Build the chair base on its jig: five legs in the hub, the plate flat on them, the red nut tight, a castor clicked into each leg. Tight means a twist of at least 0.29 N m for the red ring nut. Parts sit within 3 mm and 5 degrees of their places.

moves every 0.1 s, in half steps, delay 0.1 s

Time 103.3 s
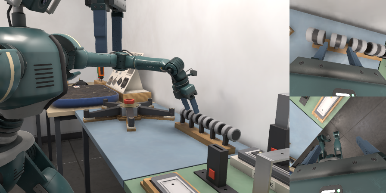C511 R484505387500600500488500401110e430464337 L555572529541590518540500408058e473520565

hold
L509526505500502500500
L520552509
L522556511500502500500
L518540509
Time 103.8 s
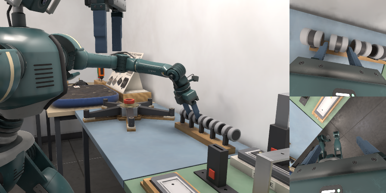C511 R484505387500600500488500401110e430464337 L558580531541590517539500408058e474523563

L511522504
hold
L500500500
L498498500500500500460
L500498500500500500460
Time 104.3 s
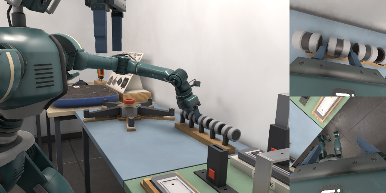C511 R484505387500600500488500401110e430464337 L559583531541590517539500408052e474524563

L500498500500500500460
L500500500500500500490
L500496500500500500490
L502474500500500500490
L502450500
L502440502
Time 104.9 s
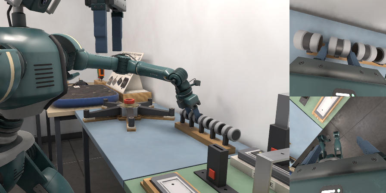C511 R484505387500600500488500401110e430464337 L559580531541590517539500408051e474522563

L502446502
L502468500
hold
L500500500
hold
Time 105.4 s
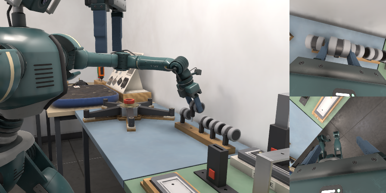C511 R484505387500600500488500401110e430464337 L560571531541590517539500408051e474520563

L500494500
L500464500
L497432507
L488420530500494500500
L478428556500486500500
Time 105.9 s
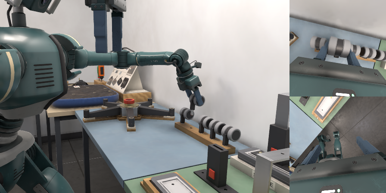C511 R484505387500600500487500401110e430464337 L559559534541590518540500408051e473516565

L468452580500482500500
L462478597502478500500
L459494605502476498500
L459498605502476498500
L459500603502476500500
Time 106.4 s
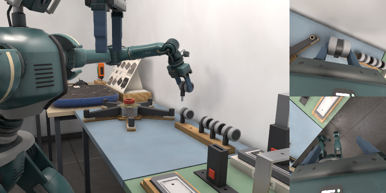C511 R484505387500600500488500401110e430464337 L549552560537589526558500418051e460514574

L459500603500476500500
L459500603500476500500
L457498604502478500500
L457498602502478500500
L459498603502476498500
